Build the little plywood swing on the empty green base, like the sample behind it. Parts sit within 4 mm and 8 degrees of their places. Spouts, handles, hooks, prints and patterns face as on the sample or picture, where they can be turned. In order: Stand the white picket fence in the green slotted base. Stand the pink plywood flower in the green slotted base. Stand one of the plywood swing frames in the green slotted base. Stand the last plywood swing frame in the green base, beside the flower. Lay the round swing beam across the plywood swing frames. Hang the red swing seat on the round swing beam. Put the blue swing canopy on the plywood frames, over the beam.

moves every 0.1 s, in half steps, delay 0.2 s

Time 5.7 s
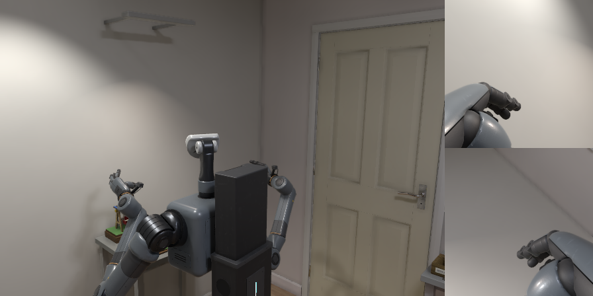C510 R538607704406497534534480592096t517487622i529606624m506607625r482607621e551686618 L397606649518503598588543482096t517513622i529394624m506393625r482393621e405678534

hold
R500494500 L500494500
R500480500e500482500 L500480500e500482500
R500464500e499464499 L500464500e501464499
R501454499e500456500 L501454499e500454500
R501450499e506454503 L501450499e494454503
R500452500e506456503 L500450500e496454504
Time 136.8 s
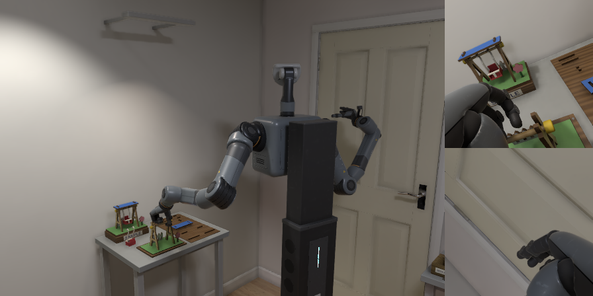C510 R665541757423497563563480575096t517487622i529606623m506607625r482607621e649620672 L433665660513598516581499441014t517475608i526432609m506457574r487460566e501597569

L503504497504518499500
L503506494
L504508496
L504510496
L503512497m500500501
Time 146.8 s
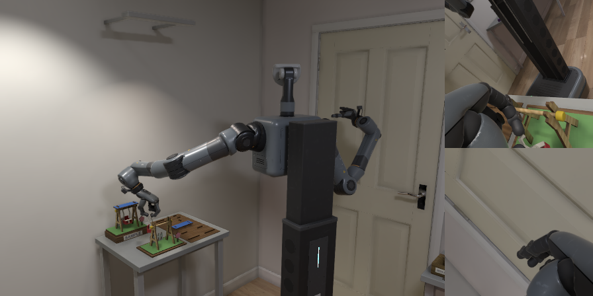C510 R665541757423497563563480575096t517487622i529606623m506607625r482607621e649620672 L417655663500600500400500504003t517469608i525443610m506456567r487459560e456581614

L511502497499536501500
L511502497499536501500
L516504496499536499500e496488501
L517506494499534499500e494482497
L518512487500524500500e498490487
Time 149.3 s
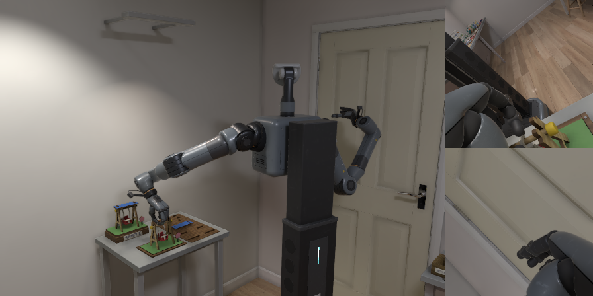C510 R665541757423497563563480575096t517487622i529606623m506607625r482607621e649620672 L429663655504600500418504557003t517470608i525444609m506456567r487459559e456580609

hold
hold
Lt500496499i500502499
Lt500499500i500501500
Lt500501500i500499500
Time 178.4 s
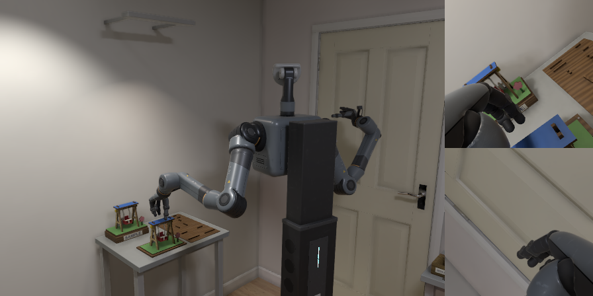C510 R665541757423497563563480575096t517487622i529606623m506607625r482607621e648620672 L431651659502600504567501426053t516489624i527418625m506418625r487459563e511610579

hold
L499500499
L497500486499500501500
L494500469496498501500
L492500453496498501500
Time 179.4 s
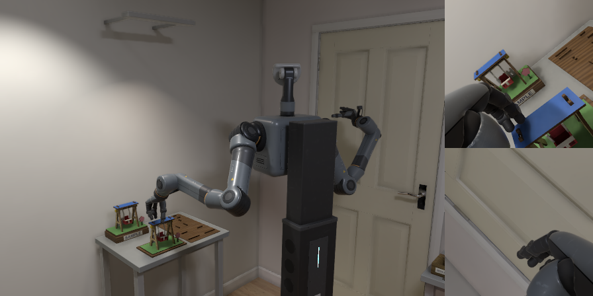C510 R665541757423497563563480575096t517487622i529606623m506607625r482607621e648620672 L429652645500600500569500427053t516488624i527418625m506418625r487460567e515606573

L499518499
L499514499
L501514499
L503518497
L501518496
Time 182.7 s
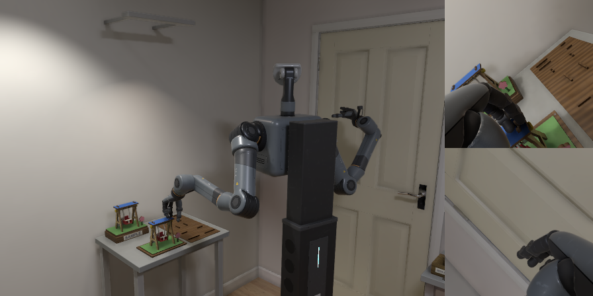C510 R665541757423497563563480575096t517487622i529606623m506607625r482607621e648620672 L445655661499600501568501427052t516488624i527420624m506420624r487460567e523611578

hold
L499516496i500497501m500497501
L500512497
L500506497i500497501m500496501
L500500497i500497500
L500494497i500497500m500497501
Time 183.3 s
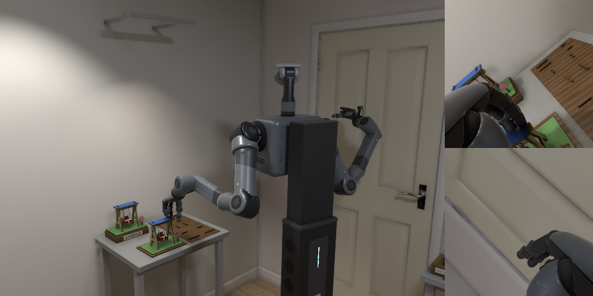C510 R665541757423497563563480575096t517487622i529606623m506607625r482607621e648620672 L445655661499600501568502427053t516489624i527419625m506419624r487460567e523611578

L500484500
L500474500i500501500m500501500
L500480500
Lm500502499
hold
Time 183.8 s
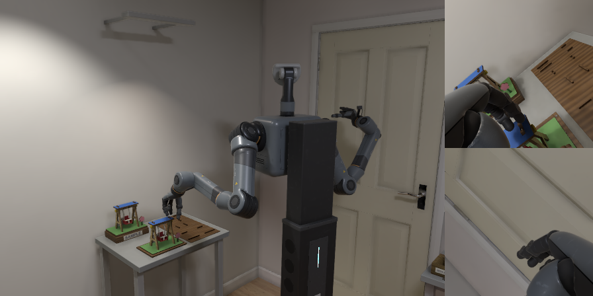C510 R665541757423497563563480575096t517487622i529606623m506607625r482607621e648620672 L445651661500600500568500427054t516488624i527418625m506417625r487460567e522610578

Lm500501500
L500500497t501503500i500497500m500497500
L500492489506500506500t501508500i501492500m500491500
L501488479511500511500t500514500i501486500m500486500
L502494466520500517500t500515500i501485500m500485500
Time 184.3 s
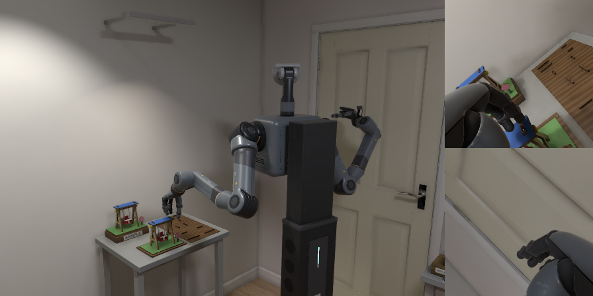C510 R664541757423497563563480575096t517487622i529606623m506607625r482607621e648620672 L445650660498600501568502427059t517491624i527415625m506415625r487460567e523610577

L502504458524500521500t500511500
L501508453524500524500
L501508453526500525500
L500510455527500524500
L500512455526500522500
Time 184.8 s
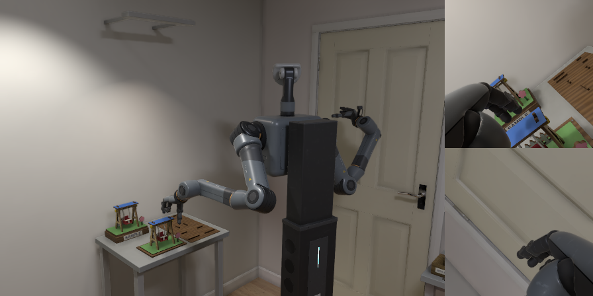C510 R665541757423497563563480575096t517487622i529606623m506607625r482607621e648620672 L445650650479595522565530430090t517507624i528400625m506400625r487460567e540601569

L498510453524498524500
L500510455524498524500
L501510459524500521500
L500508466519500518500
L498504482511500511500
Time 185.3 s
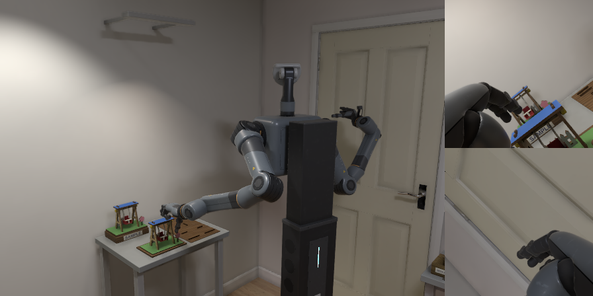C510 R665541757423497563563480575096t517487622i529606623m506607625r482607621e648620672 L445652639461583540557556440090t517506624i528400625m506400625r487460567e542588560

L499500496
hold
hold
hold
R500502500
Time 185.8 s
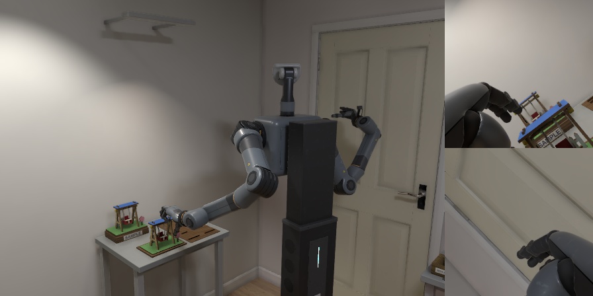C510 R665541757423497563563480575096t517487622i529606623m506607625r482607621e648620672 L444653636456577546553564444090t517506624i528400625m506400625r487460567e537583556

R500506500e501506501 Le503502497
R500510500e503512500 L500498500e506506497
R500514500e503516500 Le506508497
R500518500e500518500 Le506510497
R500522500e500522500 Le511516500
R500524500e501524501 Le524528507
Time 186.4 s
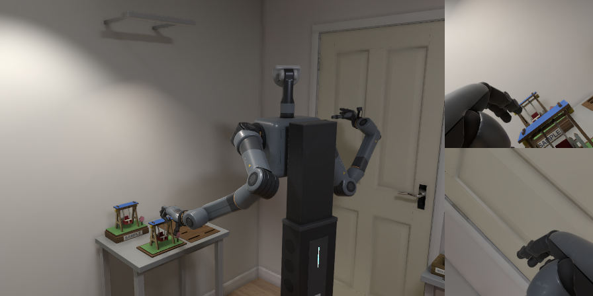C510 R665544757423497563563480575096t517487622i529606623m506607625r482607621e648623672 L444653636456577546553564444090t517506624i528400625m506400625r487460567e538585556

R500526500e501528501 Le533538512
R500528500e501530501 Le531542514
R500532500e501532499 L500498500e528542514
R500532500e501532499 Le527542512
R500532500e500532500 Le524542512
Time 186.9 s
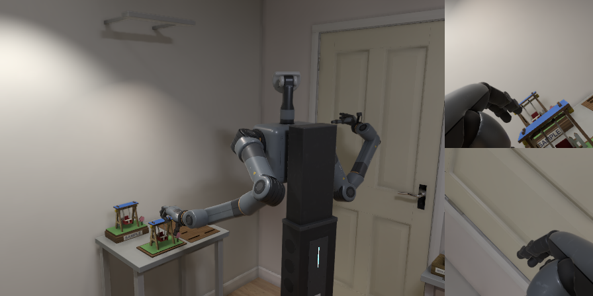C510 R665550757423497563563480575096t517487622i529606623m506607625r482607621e648629672 L444653636456577546553564444090t517506624i528400625m506400625r487460567e544592558

R500532500e501532501 L500500500e521540513
R500532500e500534500 Le518540510
R500530500e501532501 Le516538510
R500528500e500528500 Le514534508
R500528500e500526500 Le511532508
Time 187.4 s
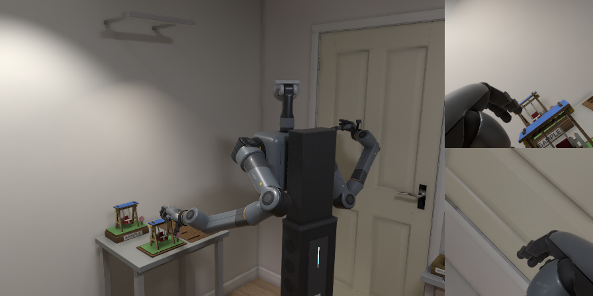C510 R665559757423497563563480575096t517487622i529606623m506607625r482607621e648638672 L444653636456577546553564444090t517506624i528400625m506400625r487460567e550603561

R500524500e500524500 Le509528506
R500520500e500522500 L500502500e507524504
R500518500e500518500 Le506520503
R500514500e500514500
R500510500e500510500 Le503510503
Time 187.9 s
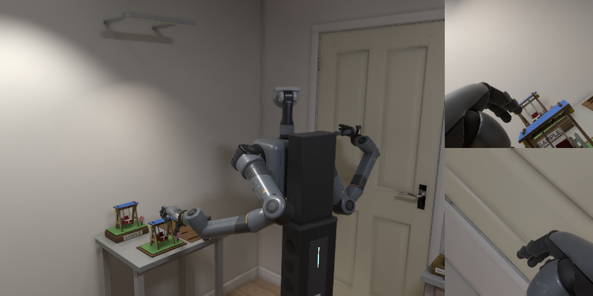C510 R665566757423497563563480575096t517487622i529606623m506607625r482607621e649645672 L444653636456577546553564444090t517506624i528400625m506400625r487460567e553611563

hold
hold
hold
Lm500501500
Lt500502500i500498500m500514499
Lt500504499i500496499m500541484
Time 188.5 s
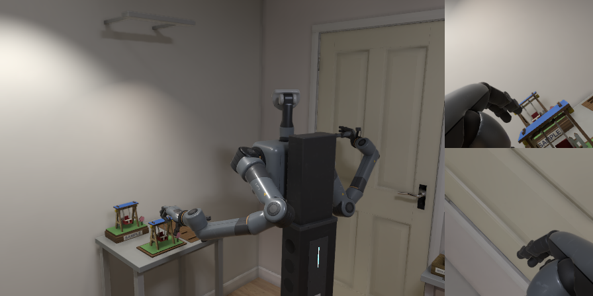C510 R665568757423497563563480575096t517487622i529606623m506607625r482607621e649647672 L444653636456577546553564444090t517506624i528400625m506400625r487460567e553613563

Lt500505499i500496499m500552462
Lt500505499i500497499m500538455
Lm500517466
hold
Lm500501495
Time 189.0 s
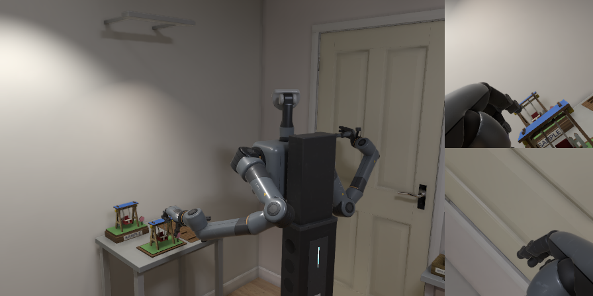C510 R665568757423497563563480575096t517487622i529606623m506607625r482607621e649647672 L444653636456577546553564444069t517511622i529397625m506452591r487460567e553613563

hold
hold
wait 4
L490498502503502489500t500493502i500502501e474492483
L480498503507504476500t500486502i499507501e446480467
L473498502510506467500t500482502i499511501e429472461
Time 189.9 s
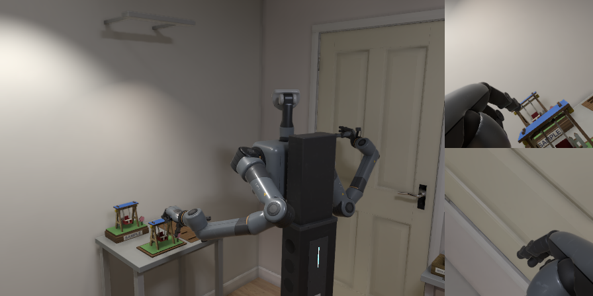C510 R665568757423497563563480575096t517487622i529606623m506607625r482607621e649647672 L444653636459578547555562444070t517512622i529395624m506456575r487460567e551613562

L472498500511506466500t500486500i499511500e425470465
L470498502511506466500t500489500i499512500e425470471
L472498503511506466500t500488500i499512500
L472500503511506466500t500485500i499513500
L470502502511506466500t500486500i499512500
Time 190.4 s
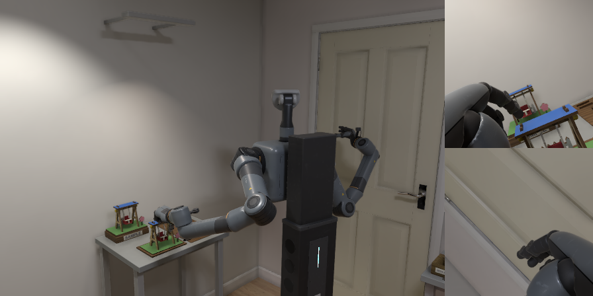C510 R665568757423497563562480575096t517487622i529606623m506607625r482607621e649647672 L437653637487582556569548446039t517490624i527413625m506456575r487460567e531605553

L470504502511506466500i499512500e433480496
L472506500511506466500t500494500i499512500e439496505
L472506500511506466500t500503500i500502500e444502509
L470508502510506465500t501492498i499510498m500500498r500500498
L472510503510506465500t500498500i500504500m500501500r500500499
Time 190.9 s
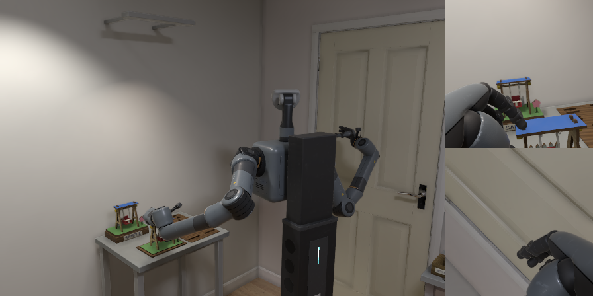C510 R665568757423497563562480575096t517487622i529606623m506607625r482607621e649647672 L430653637517574565579529446017t517477624i526430625m506456575r487460567e513601552

L472510503510506467500t500495499i499506499m500500499
L472512503510506467500t501487497i499513496m500500498r500500498
L473514502511506466500t500501500i500500501m500500501r500500501
L473514502511506466500t500495499i499505499m500500499r500500499
L472516503510506465500t499507502i501492502m500500502r500500502
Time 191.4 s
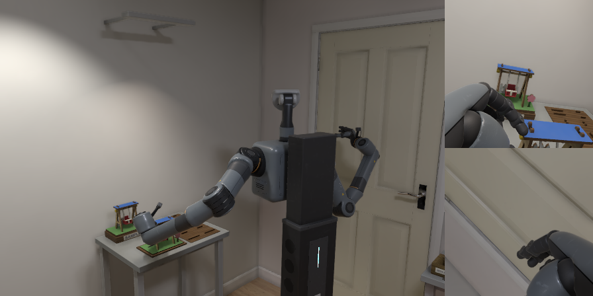C510 R665568757423497563562480575096t517487622i529606623m506607625r482607621e649647672 L424656638541560569582510443002t518468622i525441622m506456573r487460565e499600556

L472516503510506465500
L475518503510506467500
L475520503510506467500i500498501
L473520505511504466500
L475522506511504466500
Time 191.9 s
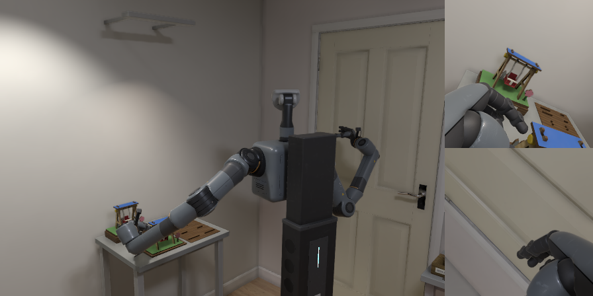C510 R665568757423497563562480575096t517487622i529606623m506607625r482607621e649647672 L417660638562532571578488438011t517473623i525434625m506456575r487460567e481605569

L480522509510506467500
L497516517507506476500
L512512523503504486500
L511506514501500493500
hold
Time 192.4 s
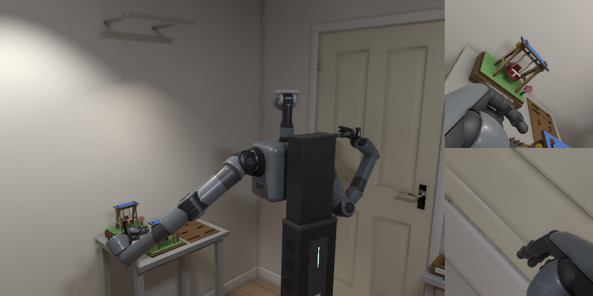C510 R664568757423497563562480575096t517487622i529606623m506607625r482607621e649647672 L414664642571510570570474433012t517473624i525434625m506456575r487460567e474614581

hold
hold
L507502507
L516502515499500501500
L519500515
